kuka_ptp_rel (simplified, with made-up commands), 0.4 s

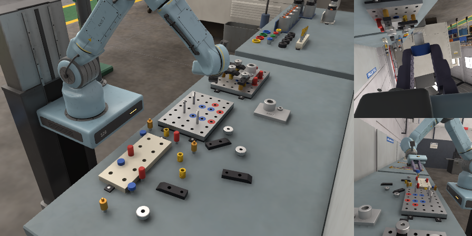R joints -5 33 11 107 36 71 30, 487 259 193, -26 74 -62, -95 -31 2, 22. Torso joints 503. Base. Camera 871 -672 667, -42 72 -56, 86 51 0

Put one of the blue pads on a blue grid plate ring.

PTP_REL {A1 0.18, A2 9.63, A3 2.38, A4 -2.27, A5 0.56, A6 -1.50, A7 -8.72}
GRIP(0.0)
